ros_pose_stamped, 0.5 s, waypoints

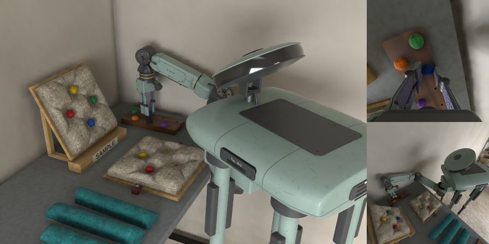R 806 -47 53, 0 0 -100, 17 -99 0, 28. Base. Camera -578 744 816, 72 -51 -46, -58 -82 0
pose: {position: {x: 0.8061, y: -0.0468, z: 0.0532}, orientation: {x: 0.996, y: 0.086, z: -0.002, w: 0.001}}
gripper: {position: 0.0276}
base: {forward: 0.0000, left: 0.0000, turn_left: 0.000}

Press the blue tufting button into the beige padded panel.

pose: {position: {x: 0.7507, y: -0.0290, z: 0.1071}, orientation: {x: 0.994, y: 0.108, z: 0.000, w: 0.001}}
gripper: {position: 0.0180}
base: {forward: -0.0001, left: -0.0001, turn_left: 0.000}
